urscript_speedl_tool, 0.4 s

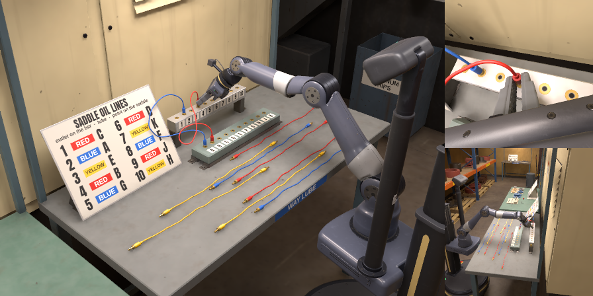R -86 934 1787, -69 70 16, 23 1 97, 10. Base. Camera 1937, 0 54 84, 100 0 0

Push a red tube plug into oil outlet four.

speedl(in_tool([-0.034, -0.002, 0.035, 0.00, -0.09, -0.01]), a=5)
rq_move(254)
set_base([0.000, 0.000, 0.000])
